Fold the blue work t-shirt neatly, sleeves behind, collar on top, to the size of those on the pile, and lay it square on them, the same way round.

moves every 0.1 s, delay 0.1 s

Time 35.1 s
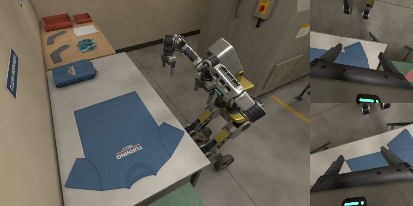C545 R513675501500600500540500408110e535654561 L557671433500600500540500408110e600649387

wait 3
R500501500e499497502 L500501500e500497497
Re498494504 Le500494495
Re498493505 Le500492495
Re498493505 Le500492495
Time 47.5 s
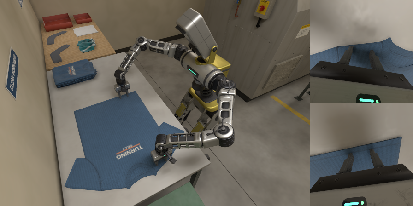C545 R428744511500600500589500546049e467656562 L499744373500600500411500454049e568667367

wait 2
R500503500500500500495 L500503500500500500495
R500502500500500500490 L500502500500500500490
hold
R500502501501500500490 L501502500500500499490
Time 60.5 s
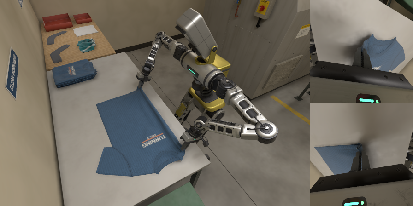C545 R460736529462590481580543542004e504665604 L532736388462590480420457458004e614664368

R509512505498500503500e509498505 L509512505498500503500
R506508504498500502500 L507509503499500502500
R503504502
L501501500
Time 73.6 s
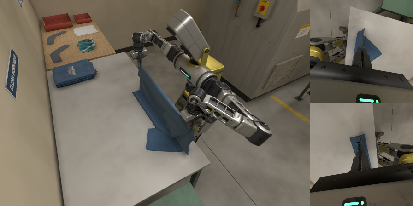C545 R464685531500600500589500546004e485657594 L536685391500600500411500455005e597654361

hold
hold
hold
hold
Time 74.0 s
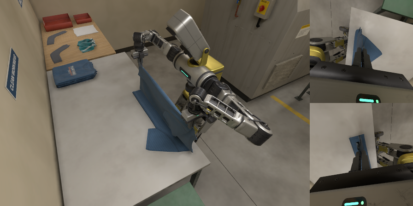C545 R465685531500600500589500546004e486657594 L537685391500600500411500455005e598655361

hold
hold
L500500500
hold
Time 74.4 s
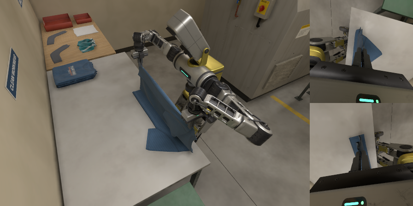C545 R465685531500600500589500546004e486657594 L537685391500600500411500455005e597655361

hold
hold
hold
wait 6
R495502497 L495502497
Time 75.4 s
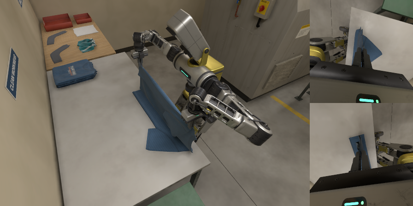C545 R465685531500600500589500546004e486657594 L537685391500600500411500455005e597654361

R489505494 L490505494
R485508492 L485508492
R483510492 L483510491
R482511491501500500500 L483511491500500499500e490496498
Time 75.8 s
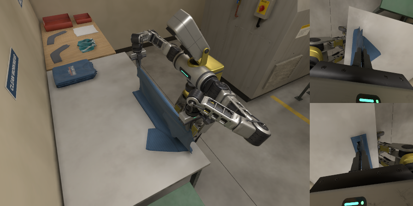C545 R461687529500600500589500546004e483656592 L533687389500600500411500455005e595654360

R482512491501501499500 L483512491501500498500
R483514492501500498500e491494492 L483513491501500498500
R485515492501500497500 L484516492501500498500
R485515492501500498500 L485516492501500498500
